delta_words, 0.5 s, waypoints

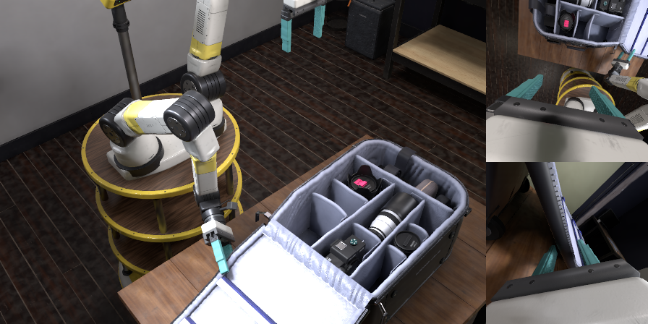R -85 1213 880, 27 29 -92, -43 -82 -39, 50. L 141 716 1301, 0 100 0, -77 0 -63, 110. Camera 1333, -2 67 74, 100 4 0

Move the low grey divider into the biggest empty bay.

R left 2 tipaway 0 L right 0
